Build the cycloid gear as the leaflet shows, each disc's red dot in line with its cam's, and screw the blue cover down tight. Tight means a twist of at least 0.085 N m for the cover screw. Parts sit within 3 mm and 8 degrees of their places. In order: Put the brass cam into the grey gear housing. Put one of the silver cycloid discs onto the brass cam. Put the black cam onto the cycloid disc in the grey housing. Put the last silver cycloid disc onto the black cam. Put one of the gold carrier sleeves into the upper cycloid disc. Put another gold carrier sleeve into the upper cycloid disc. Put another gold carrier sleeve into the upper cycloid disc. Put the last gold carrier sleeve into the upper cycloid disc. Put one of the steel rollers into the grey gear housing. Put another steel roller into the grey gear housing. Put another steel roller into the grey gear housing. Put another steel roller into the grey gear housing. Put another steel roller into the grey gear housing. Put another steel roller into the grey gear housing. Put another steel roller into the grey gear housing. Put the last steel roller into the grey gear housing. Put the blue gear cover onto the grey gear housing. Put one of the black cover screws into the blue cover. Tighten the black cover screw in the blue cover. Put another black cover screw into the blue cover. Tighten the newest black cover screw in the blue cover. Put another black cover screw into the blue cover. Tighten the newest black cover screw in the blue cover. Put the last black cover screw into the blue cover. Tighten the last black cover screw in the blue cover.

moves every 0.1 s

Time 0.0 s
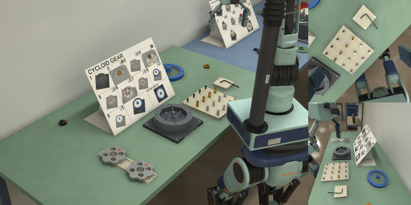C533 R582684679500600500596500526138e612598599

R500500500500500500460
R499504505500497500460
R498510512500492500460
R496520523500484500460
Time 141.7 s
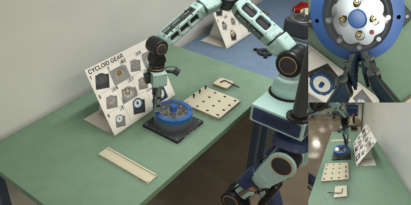C533 R502744613500600501532501405008e572638650

R500502500500517500500
R500502500500543500500e500493491
R500502500500557500500
R500502500500560500500
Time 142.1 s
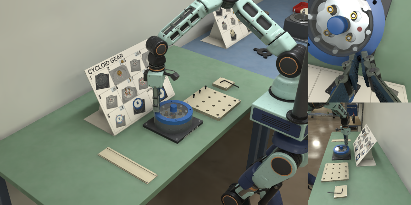C533 R502744614500600501471501404008e572635647

R500502500500561500500
R500501500500560500500
R500501500500561500500
R500501500500561500500
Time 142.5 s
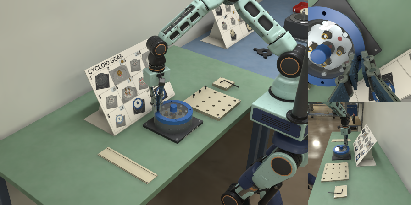C533 R502744614500600500407500463008e573630639

R500501500500561500500
R500501500500560500500
R500501500500559499500
R500501500500560499500
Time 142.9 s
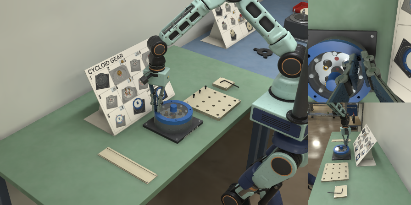C533 R502744614500600500413500549008e573626631

R500501500500560500500
R500501500501560500500
R500501500501559499500
R500501500500560500500
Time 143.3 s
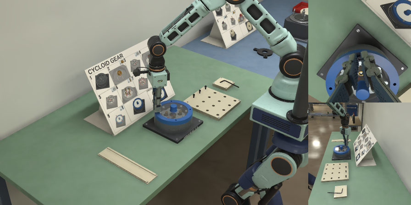C533 R502743613500600500485500599008e572623622

R500501500500560500500e499497485
R500501500500559500500
R500501500500560500500
R500501500500559500500
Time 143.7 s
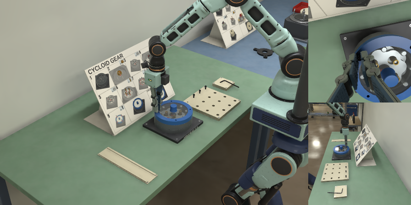C533 R502743613500600500567500574008e572622615

R500501500500559500500
R500501500500561500500
R500501500501560499500
R500501500500560499500
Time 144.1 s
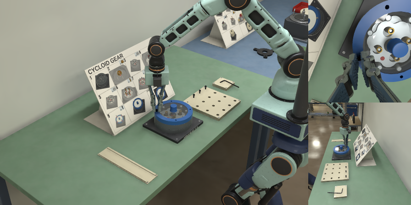C533 R502743613500600500600500493008e572622607

R500501500500559500500
R500501500501559500500
R500501500501560500500
R500501500500559500500
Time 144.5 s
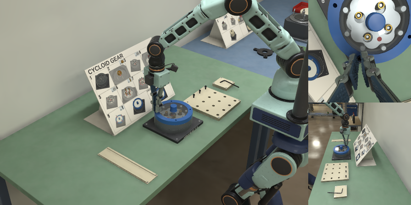C533 R502743613500600500558500418008e571623599

R499502500500560500500
R499502500501558499500
R500502500501547499500e498507479
R500502500501534500500e498509476
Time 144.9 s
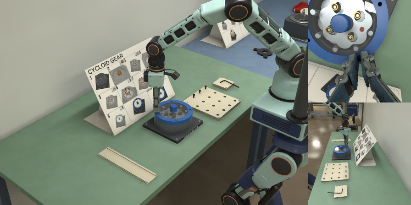C533 R502743613500600499485499401008e571625591

R500503501501529500500e497514468
R501503501501528499500e494526452
R500502501501519500500e495526457
hold
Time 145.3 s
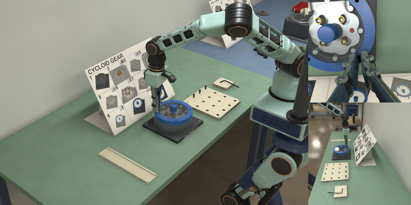C533 R501743613499600499454499411008e569633575

hold
R500501500500475500511
R500501500500451500500
R500501500500443500500e501491514
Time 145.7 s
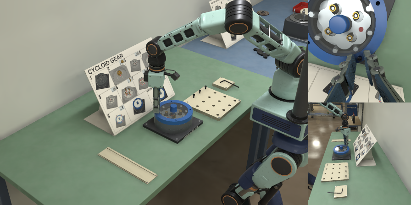C533 R501744613499600499497499400019e570631577

R500500500500444500500
R501499499500444500500
R500499500500443500500
R500500500500443500500
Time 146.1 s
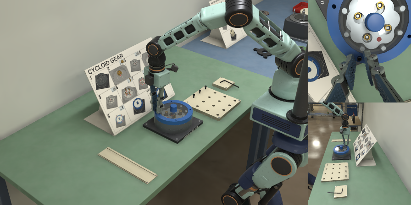C533 R502743613500600500573500432019e570627584

R499500500500444500500
R500500500500444500500
R500500500500444500500
R501500500500445500500
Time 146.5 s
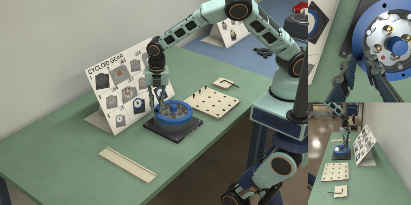C533 R502744613500600500600500508019e571624592

R500500501500445500500
R500500501500443500500
R500500500500443500500e501498515
R500499500500445499500
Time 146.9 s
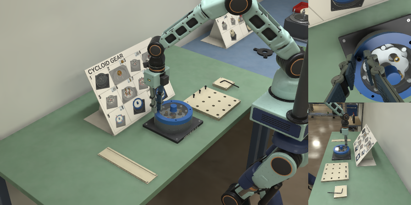C533 R502744613500600500559500580019e572622599

R500500500500445499500
R500500500499445500500
R500500500499445500500
R500500500500445500500
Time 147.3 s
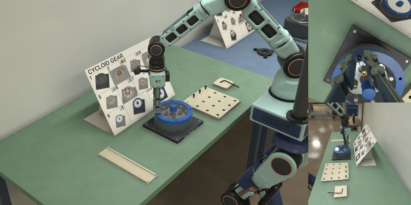C533 R502743613500600500481500598019e572622607

R499500500500444500500
R500500500500444500500
R500500500500444500500
R500501500500444500500e500501514
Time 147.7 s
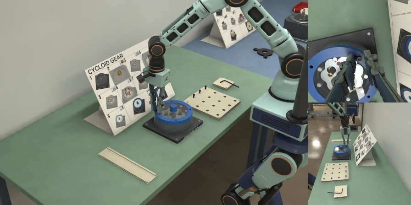C533 R502744613500600501414500551019e572622614

R500501500500444500500
R500500499500445500500
R501500500500444500500
R500500500500443500500
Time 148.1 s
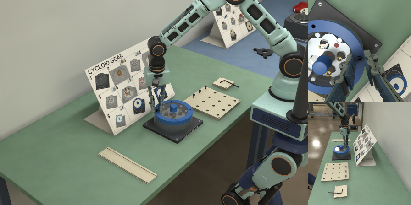C533 R502744613500600501405500470019e572623621

R500500500500444500500
R500500500500444500500
R500501500500444500500
R500500500500445500500
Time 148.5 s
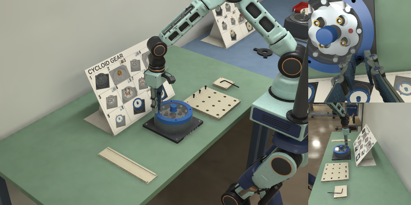C533 R502744613500600501459501409019e572625629

R500500500500447500500e500506514
R500501500500456499500
R500500499500467499500e499507514
R500500500499472500500e500510522
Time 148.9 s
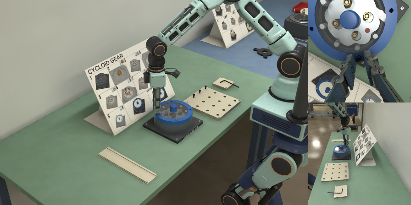C533 R502744613501600501519501402019e572628635

R501501500499474500500e500521536
R500500500500484500500e500521532
hold
hold
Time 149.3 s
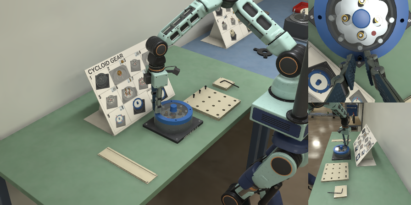C533 R502744613500600501538501407019e572635646

R500501499500500500500
R500501500500500500481
hold
hold
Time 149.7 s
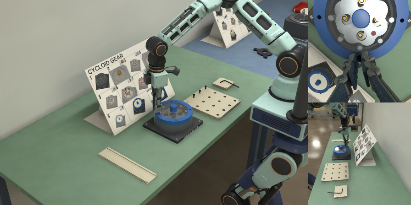C533 R502744613500600501538501407009e572635646

hold
hold
hold
R500500500499503500500
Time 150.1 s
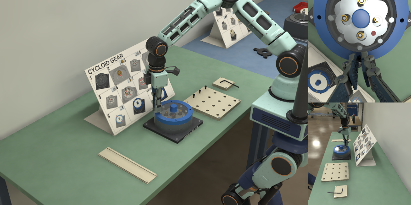C533 R502744613500600501537501407009e572635646

R501500500500522500500
R501501500500544500500
R501501500500556500500
R500501500500559500500
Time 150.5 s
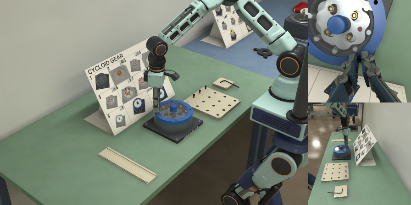C533 R502744614500600500474500403009e572631641

R500500500500559499500
R500500500500561499500
R500500500501559500500
R500500500501560500500
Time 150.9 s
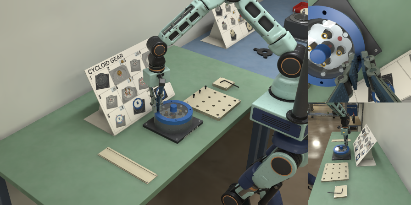C533 R502744614500600501408500461009e572627633

R500500500500559500500
R500500500500559500500
R500500500501560500500
R500500500500560499500
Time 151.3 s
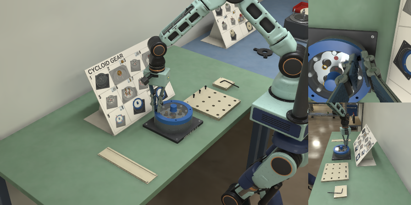C533 R502744613500600501412500547009e572624625

R500500500500560500500
R500500500500559500500
R500500500501560500500
R500500500500559500500
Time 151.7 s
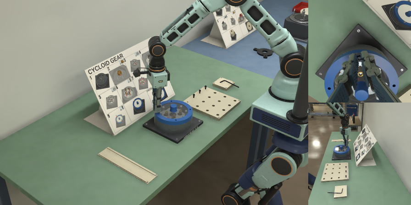C533 R502744613500600500481500598009e572622617

R500500500500560500500
R500500500500560500500
R500500500500560500500
R500500501500559500500
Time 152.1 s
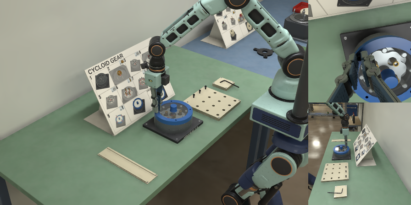C533 R502744613500600500566501576009e572622609

R500500501500560499500
R500500501500559499500
R500500501501560500500
R500500501501559500500
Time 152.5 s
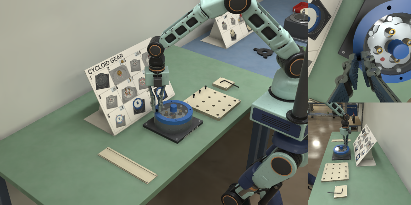C533 R502744613500600499600500497009e571622602

R500500501501559500500
R500500501501560500500
R500500500501559499500
R500500500500560499500
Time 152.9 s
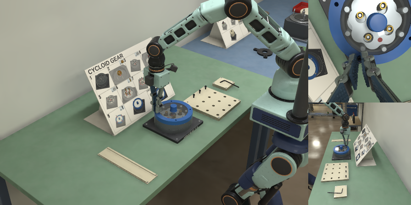C533 R502744613500600499560499420009e571624594

R500500500500560500500
R500500500501558500500
R500500500501548500500
R500501500501536500500
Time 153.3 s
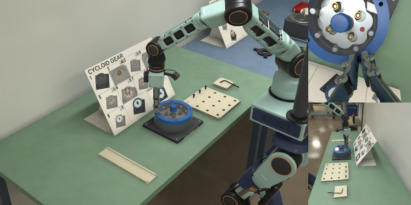C533 R501744613500600499486499401009e570627586

R501501500500529500500e498509482
R501502501500527499500e496520466
R501501500501520499500e496523464
R500501500502509500500
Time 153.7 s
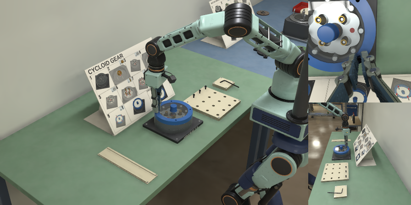C533 R501744613500600499454499411009e569633575

R500501500501502500500
hold
R500501500500499500510
R500500500500485500500
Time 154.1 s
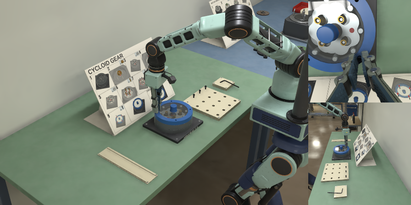C533 R501744613499600500457500410014e569634574

R500499500500462500500
R500499500500447500500e502490514
R501499500500443500500
R501500500500445500500
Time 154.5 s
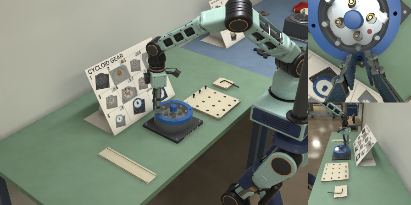C533 R502744613500600500531500405019e570630579

R500500500500445500500
R500500500500444500500
R499499500500444500500
R500499500500444499500
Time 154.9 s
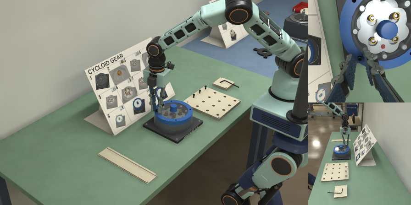C533 R502744613500600500591500459019e571626587

R500499500500444500500
R500500500499444500500
R500500500499444500500e501496515
R500500501500444500500
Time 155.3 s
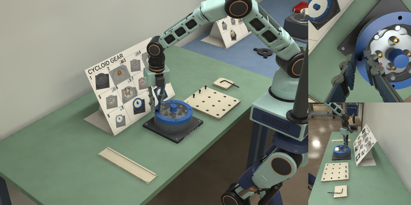C533 R502744613500600500591500542019e571623595

R501501500500444500500
R500500500500445500500
R500500500500445500500
R500500500500445500500
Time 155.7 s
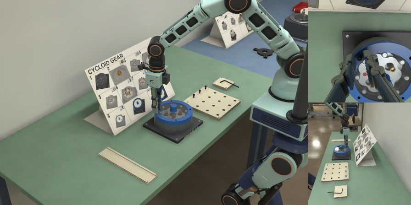C533 R502744613500600500531500595019e572622602

R500500500500444500500
R499500500500444500500
R499500500500444500500
R500500500500445500500
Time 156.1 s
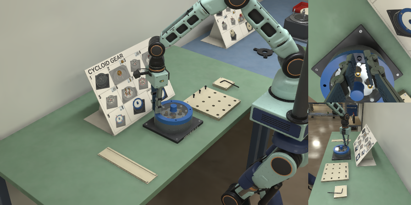C533 R502744613500600500449499586019e572622610

R500500500500444500500
R500500500500444500500e500501514
R500500500500445499500
R501500500500445499500
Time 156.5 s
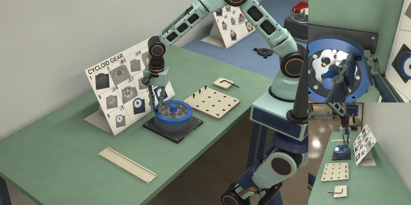C533 R502744613500600501402500520019e572622617

R500501500500445500500
R500500500500444500500
R500500500500444500500
R500500500499443500500
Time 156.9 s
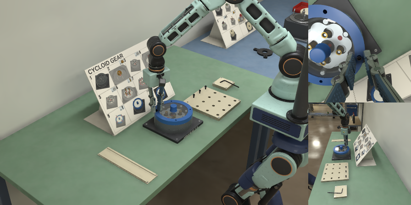C533 R502744613500600501420501440019e572624624

R501501500499444500500
R500500500500444500500
R500500500500445500500e500505514
R500500500500453500500
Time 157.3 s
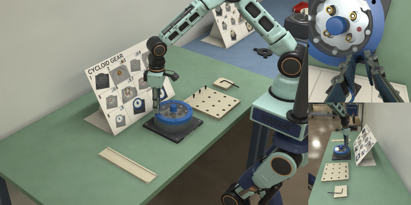C533 R502744614500600501489501401019e572626632

R501500500500463500500
R501501499500470500500e500510519
R500502499499473500500e499520533
R499500501499480500500e500523536
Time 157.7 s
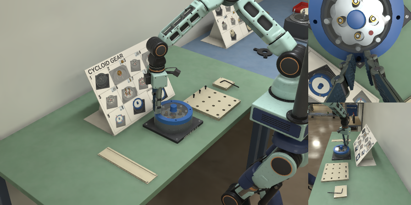C533 R502744613500600501534501406019e572631641

R499499501500490500500
hold
R500500499
hold
